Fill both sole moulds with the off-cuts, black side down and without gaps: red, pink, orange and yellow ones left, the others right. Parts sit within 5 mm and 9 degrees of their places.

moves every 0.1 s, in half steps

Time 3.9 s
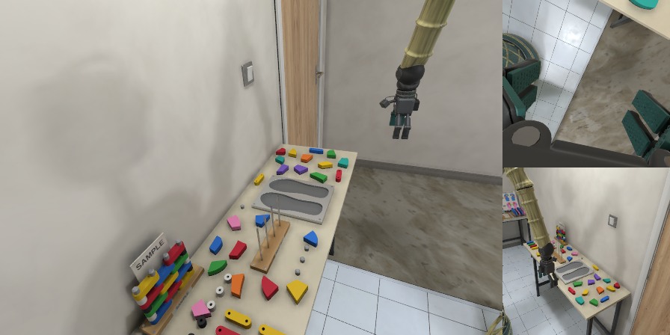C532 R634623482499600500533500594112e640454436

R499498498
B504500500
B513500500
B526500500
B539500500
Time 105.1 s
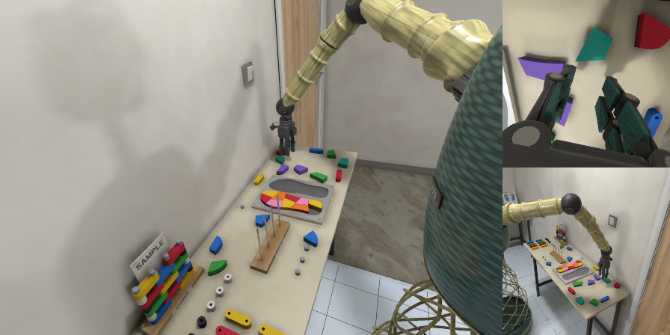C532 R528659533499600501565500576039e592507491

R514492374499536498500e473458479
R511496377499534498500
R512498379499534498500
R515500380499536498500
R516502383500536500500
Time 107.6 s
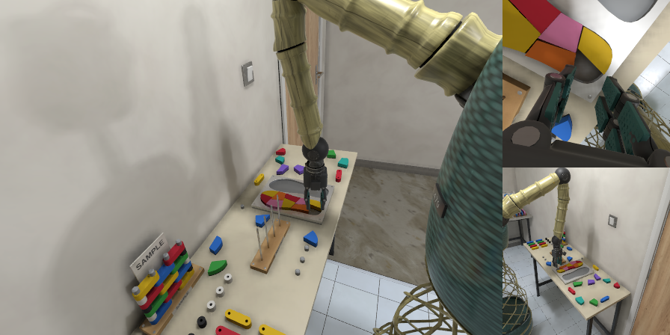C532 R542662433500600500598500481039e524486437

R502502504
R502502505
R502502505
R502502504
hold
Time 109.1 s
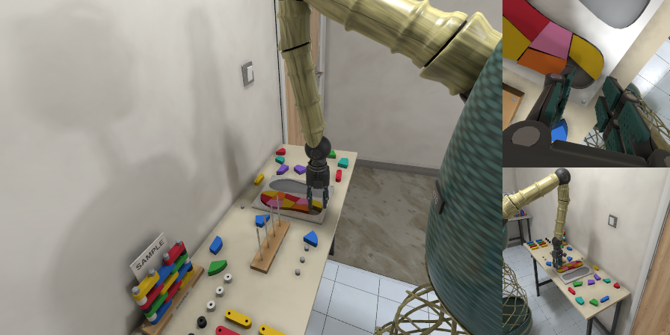C532 R545663436500600500598500479039e528487439

R476500486501494502500 B500500482
R473500483501494502500 B500500480
R470498482500494500500 B500500479
R468498481500492500500 B500500478
R464500479500492500500 B500500477
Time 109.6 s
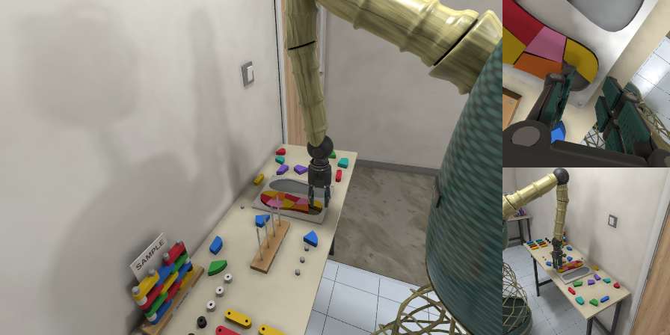C532 R547663437500600500598500478039e533486439

R464500477500492500500 B500500476
R462500478500492500500 B500500476
R462498478500490500500 B500500476
R462498478500490500500 B500500477
R459500477498490501500 B500500478
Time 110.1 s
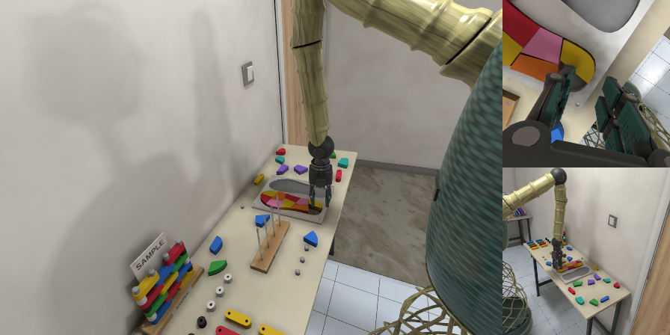C532 R548663438500600500597500477039e538486438

R459500477498492501500 B500500478
R462500479500492500500 B500500479
R464500479500492500500 B500500481
R466500478500492500500 B500500483
R467498480501492502500 B500500484
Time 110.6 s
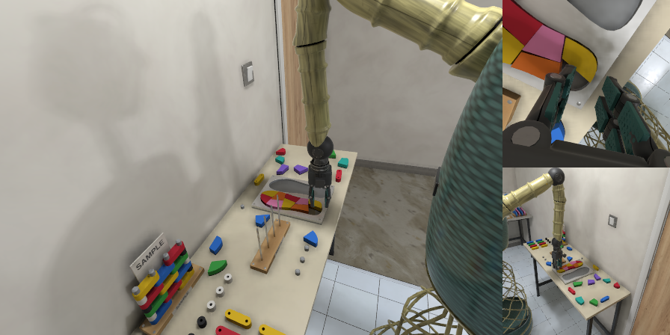C532 R547663437500600500598500478039e542486436

R469498483501494502500 B500500486
R474500485500494500500 B500500489
R476500486500494500500 B500500491
R479500487500496500500 B500500494
R484500489500496500500 B500500496
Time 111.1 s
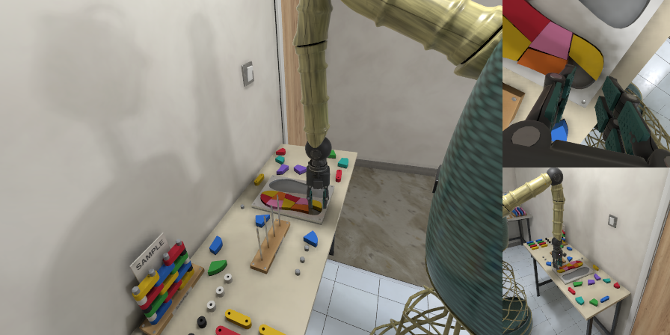C532 R545663436500600500598500479039e543486434

R488500492
R491498495500498500500
R491498495500498500500
hold
hold
